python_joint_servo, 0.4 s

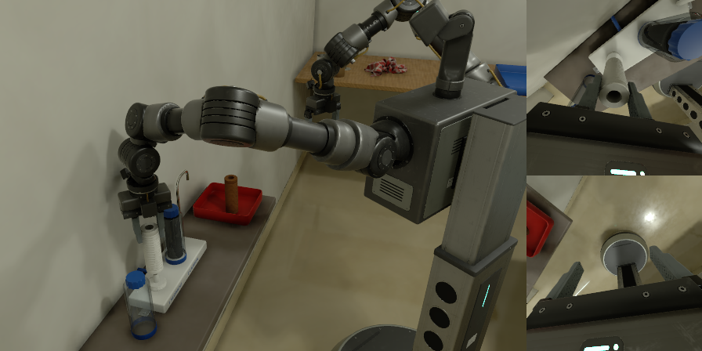R joints 137 -9 -129 102 -36 37 -158, 457 15 234, 0 0 -100, 0 -100 0, 110. L joints -7 116 -15 89 -67 26 80, 339 698 190, 0 0 -100, -22 -98 0, 41. Torso joints 695. Base. Camera -529 1039 854, 68 -54 -49, -62 -79 0
right.servo_j([2.385, -0.149, -2.244, 1.779, -0.626, 0.641, -2.752])
right.gripper.move(0.110)
left.servo_j([-0.129, 2.029, -0.269, 1.549, -1.165, 0.460, 1.393])
left.gripper.move(0.041)
torso.move(0.695)
base.move(0.000, 0.000, 0.000)

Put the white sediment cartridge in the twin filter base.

right.servo_j([2.385, -0.148, -2.244, 1.781, -0.626, 0.640, -2.752])
left.servo_j([-0.153, 1.989, -0.266, 1.557, -1.140, 0.416, 1.406])
left.gripper.move(0.037)
